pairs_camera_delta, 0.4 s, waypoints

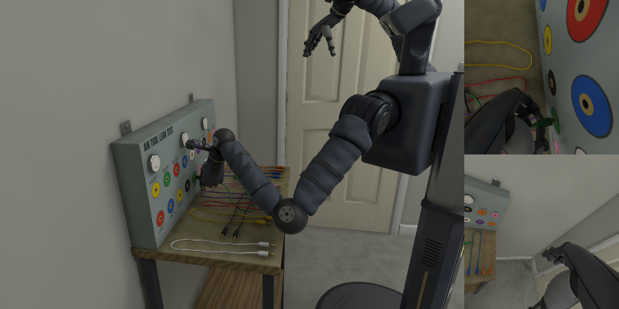R 324 -378 1051, 5 94 35, -64 -24 73, 96, tips 15 -12 123, 21 106 124, 4 106 125, -13 107 122, -28 104 102. L -115 86 1040, -39 16 91, -1 -99 17, 0, tips 15 -36 106, 18 -58 108, 6 -45 63, -10 -43 56, -22 -42 51. Base. Camera 1369, -5 -94 -35

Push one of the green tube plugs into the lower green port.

R: position x=-1 y=+0 z=+0 | L: position x=-15 y=-6 z=+2 rotation rx=-0.5 ry=-4.0 rz=-1.8 grip=-1 thumb thumb_x=+6 thumb_y=-25 thumb_z=-18 index index_x=+7 index_y=+28 index_z=-22 middle middle_x=+0 middle_y=+0 middle_z=+0 ring ring_x=+0 ring_y=+0 ring_z=+0 little little_x=+1 little_y=+1 little_z=+0 | base forward=+0 left=+0 turn_left=+0.0
